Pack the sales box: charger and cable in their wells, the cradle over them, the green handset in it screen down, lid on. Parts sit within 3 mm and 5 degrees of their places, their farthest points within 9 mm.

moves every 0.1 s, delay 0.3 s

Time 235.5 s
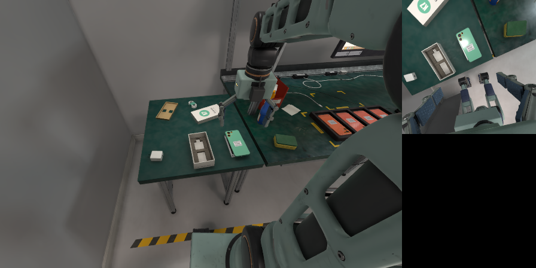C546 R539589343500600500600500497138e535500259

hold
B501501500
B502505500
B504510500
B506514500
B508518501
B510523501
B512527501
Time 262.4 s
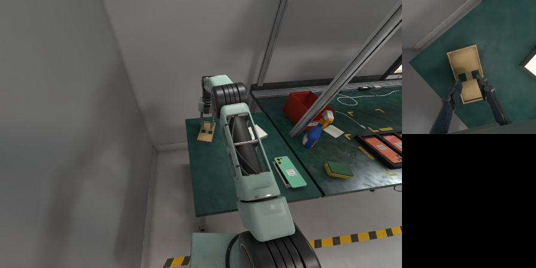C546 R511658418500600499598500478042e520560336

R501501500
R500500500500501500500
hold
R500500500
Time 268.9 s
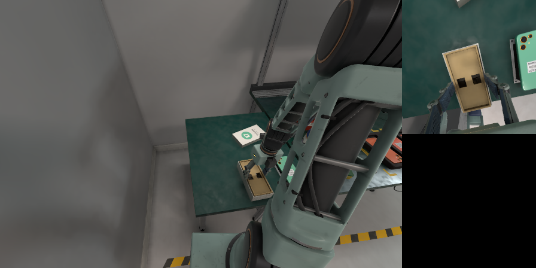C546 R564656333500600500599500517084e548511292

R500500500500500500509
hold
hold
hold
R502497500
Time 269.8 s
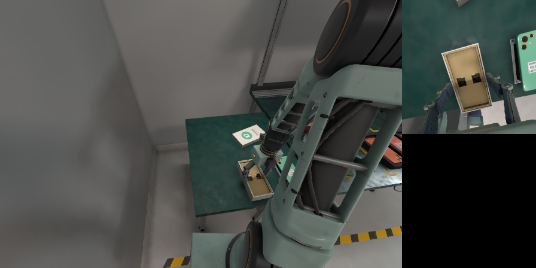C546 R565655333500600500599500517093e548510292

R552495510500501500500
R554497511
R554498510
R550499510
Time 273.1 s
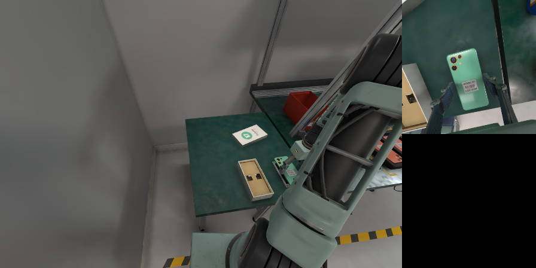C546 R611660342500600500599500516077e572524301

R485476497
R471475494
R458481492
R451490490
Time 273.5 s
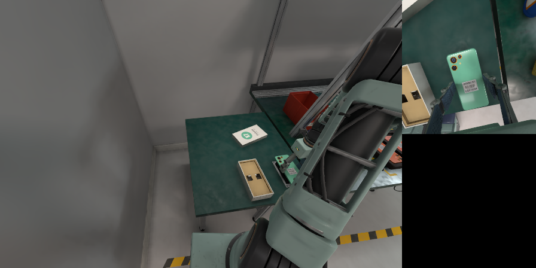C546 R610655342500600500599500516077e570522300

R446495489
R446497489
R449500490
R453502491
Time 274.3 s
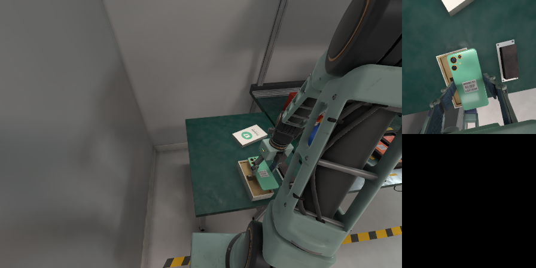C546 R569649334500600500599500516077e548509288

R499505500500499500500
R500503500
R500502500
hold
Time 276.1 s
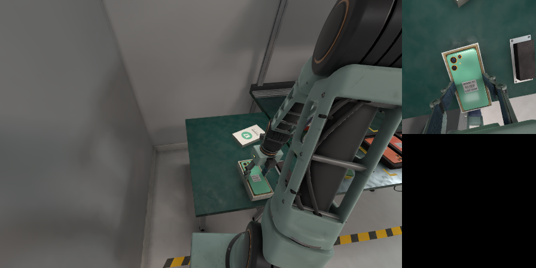C546 R564656333500600500599500517077e547511293

hold
hold
R500497503500501500500
R501493509
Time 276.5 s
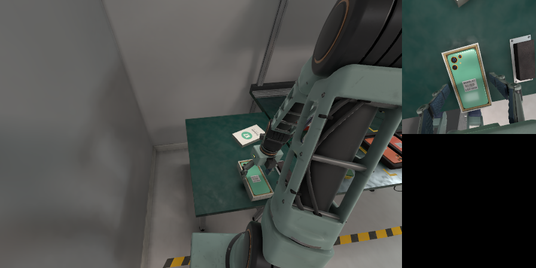C546 R564656333500600500599500517120e547511293

R503492520500505500500
R506495533500512500500
R507498542500519500500
R507500545500523500500
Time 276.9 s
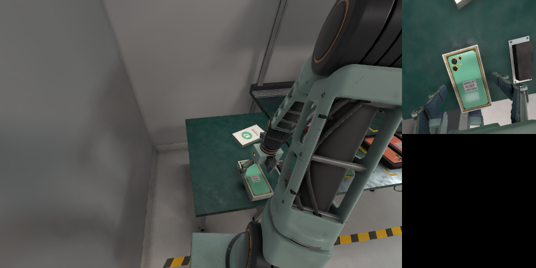C546 R565654336500600500599500515119e547511293

R507501545500525500500
R507501545501526500500
R508501545501526500500
R508501544500526500500
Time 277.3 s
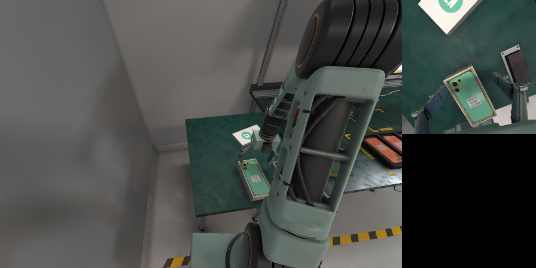C546 R568653351500600499600500491119e546515301

R507501544500525499500
R507502544501525499500
R507502545501526500500
R508502544501526500500
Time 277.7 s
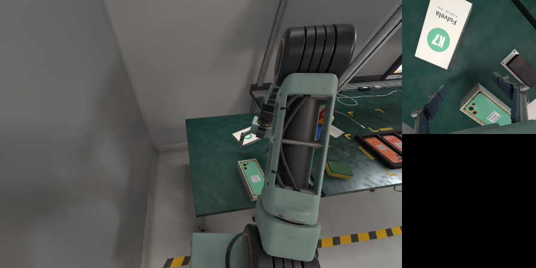C546 R571653371500600499588500453119e545524313

R508502543501523499500
R508503544501521499500
R507506537501516500500
R505508525501508500500
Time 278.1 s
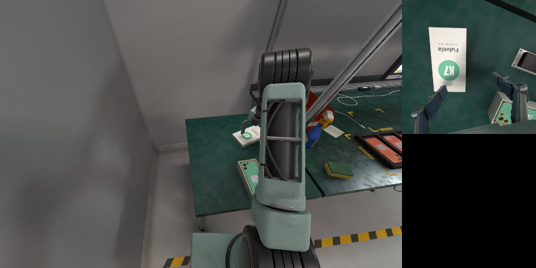C546 R574654390500600499564499423119e543536324

R503507514
R501507506
R500506501501500500500
R500504500
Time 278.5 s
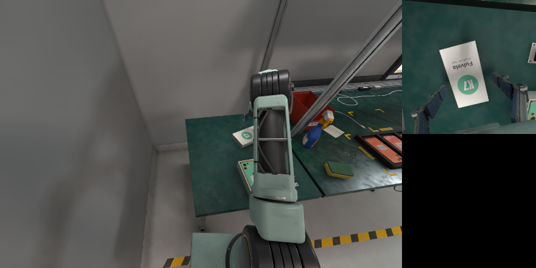C546 R577656405501600498545498410119e545551333

R500502500
hold
hold
hold
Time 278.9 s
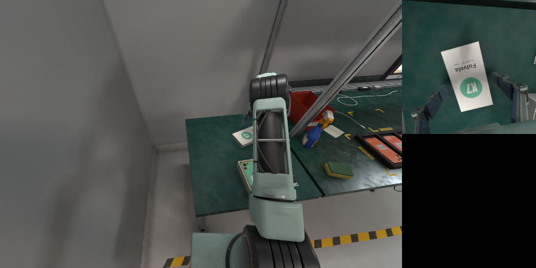C546 R577659407501600499544499410119e545553334

hold
R500505500
R501510500501501500500
R501513500
R500512499
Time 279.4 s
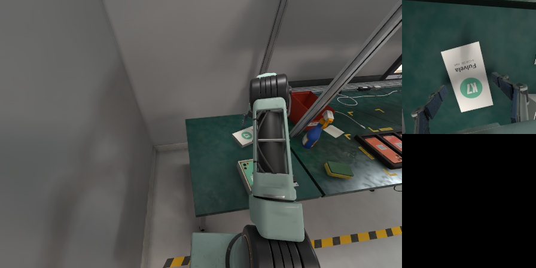C546 R577659407501600499544499410119e545553334

R499509500
R500507500
hold
hold
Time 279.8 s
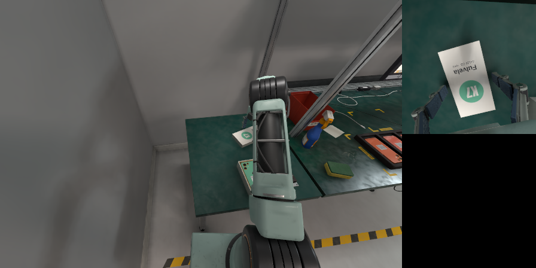C546 R578663407501600500544500410119e546555335

hold
R500500500500500500480
hold
hold
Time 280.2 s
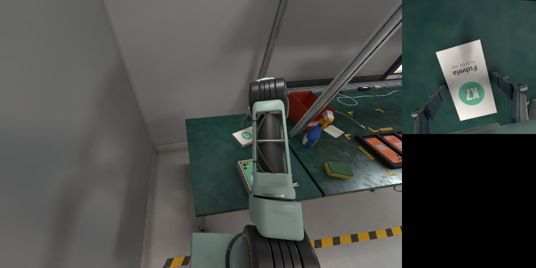C546 R578665407501600500544500410119e546556335

hold
hold
hold
R500499500
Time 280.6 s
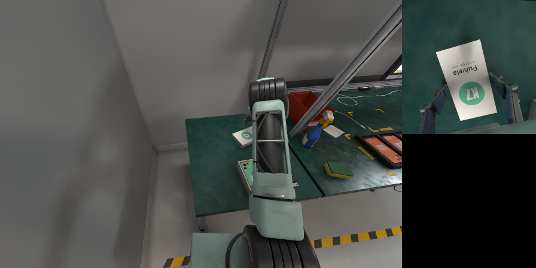C546 R578665407501600500544500410102e546556335

R500492500
R499482498500502500500
R498471491500509500500
R497466483500517500500
R496471472500524500500
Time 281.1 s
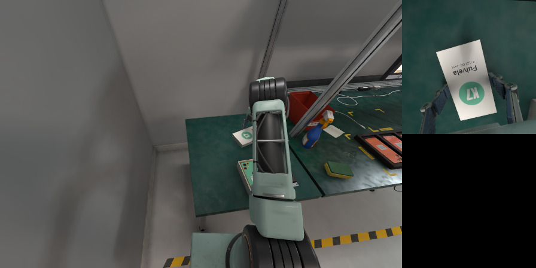C546 R578663407501600500543500410101e545554334

R494480464499529500500
R493490460499531500500
R494496459499532500500
R494498458499532500500
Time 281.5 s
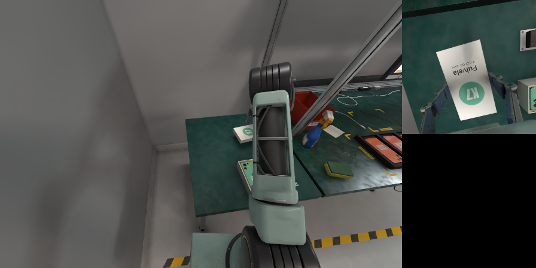C546 R576651399501600501521501402101e541542329

R493498458499531500500
R493499457499531500500
R493499458499532500500
R494499458499531500500
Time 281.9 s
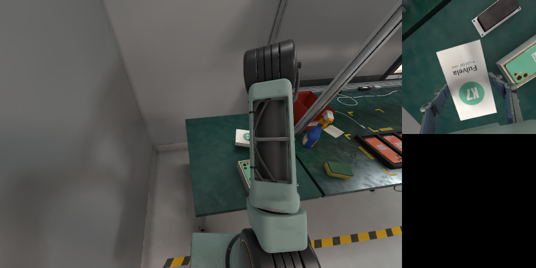C546 R573649379501600501468501405101e532528318

R494499458499531500500e484487482
R494499458499531500500
R493499457499532500500
R493499457499530499500
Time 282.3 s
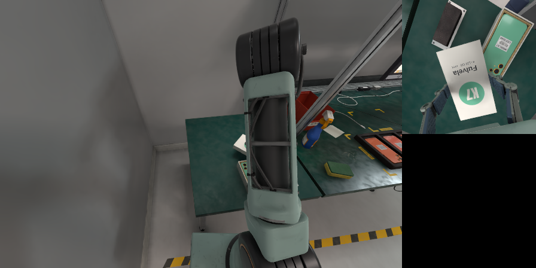C546 R570648363500600501432501427101e528522311

R493501458499526499500
R495504466499517500500
R497506474499509500500
R498507486499503500500
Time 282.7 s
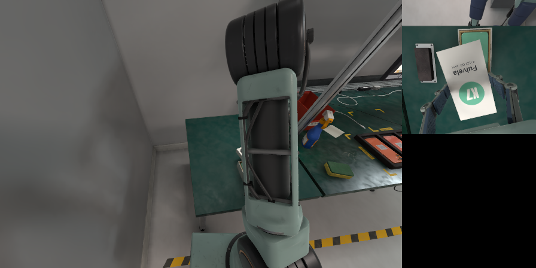C546 R566648342501600500404501471101e521515300

R499507494
R500505499
R500504500
hold
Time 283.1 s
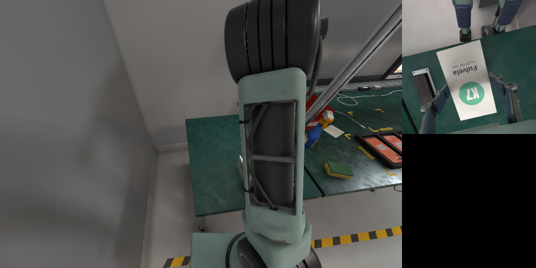C546 R565651333501600500401501483101e522513298

R500501500
R500501500
hold
hold
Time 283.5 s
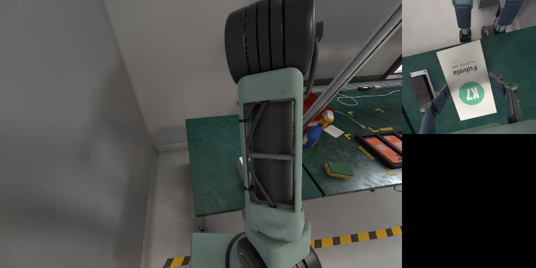C546 R565652333500600499401500483101e522514299

hold
R498503501500501501500
R497507502501501501500
R498510501
R500510500
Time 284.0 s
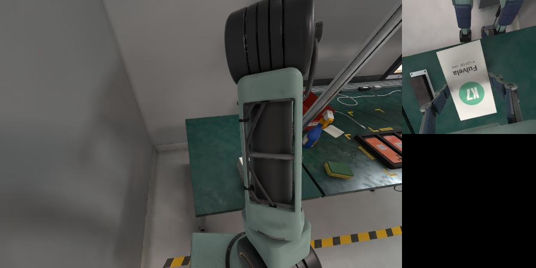C546 R565653333500600499401500483101e522514299

R500510500
R500511500
R500511500
R500509499
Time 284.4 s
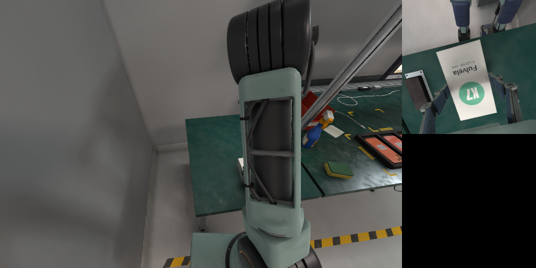C546 R564656333500600500401500484101e523516302

R500506500
R500504500
hold
hold
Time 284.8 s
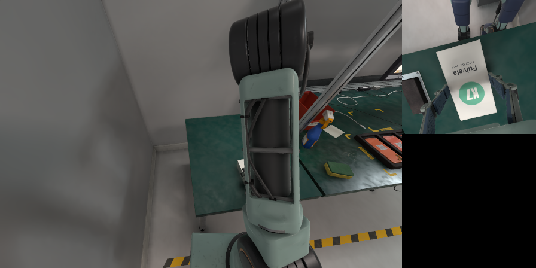C546 R564660333500600500401500484101e524518305

R500500500
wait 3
R500500500500500500520
hold
hold
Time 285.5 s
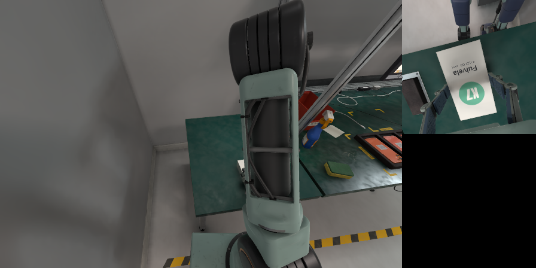C546 R564660333500600500401500484101e524518305

hold
hold
R500496500
R500490500
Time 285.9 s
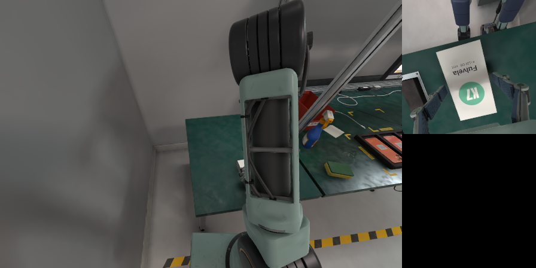C546 R564660333500600500401500484121e524518305

R500481500
R500473500
R500470500
R500474500
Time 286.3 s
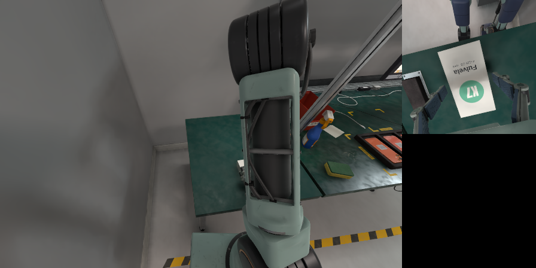C546 R564657333500600500401500484121e523517303

R501481501
R501488501
R500495500
hold
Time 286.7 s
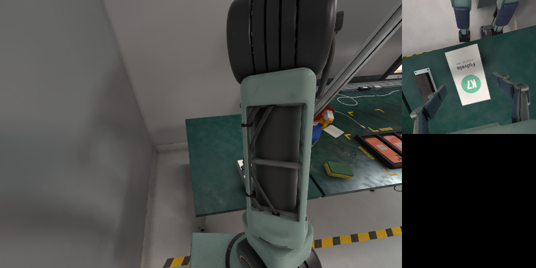C546 R564644333500600501401500484121e521510292

R500500500
hold
hold
hold
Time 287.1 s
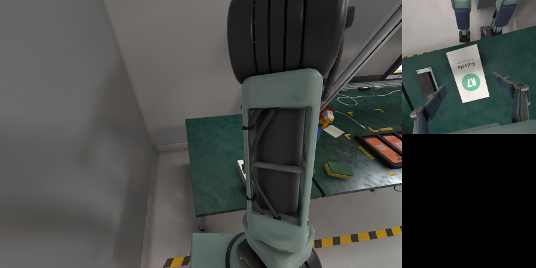C546 R564643333500600500401500484121e521510291

hold
hold
hold
hold
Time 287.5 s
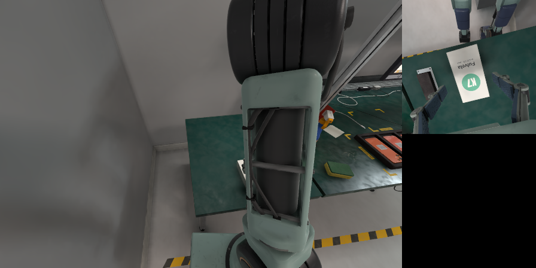C546 R564643333500600500401500484121e521510291

hold
hold
hold
hold
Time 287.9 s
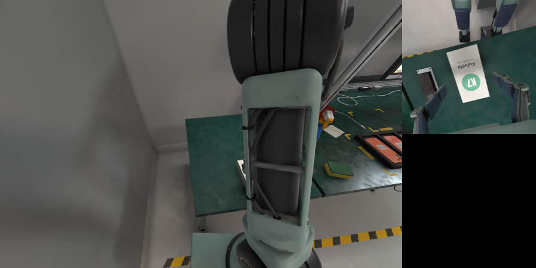C546 R564643333500600500401500484121e521510291

done
